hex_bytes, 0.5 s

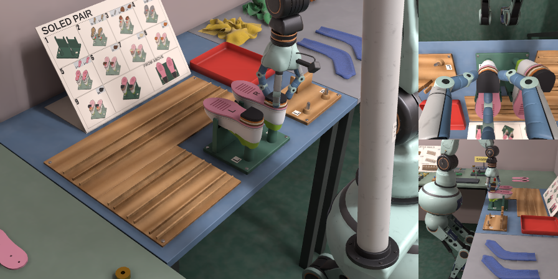R 173 702 1099, 0 100 0, -95 0 -32, 42, tips 0 -29 147, 24 14 147, -26 15 148. Base. Camera 849, 0 61 79, 100 -1 0

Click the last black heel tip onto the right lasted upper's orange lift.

7FF7FE7D3800800800D4C8008867D77837B17C88987AC7BE800800800
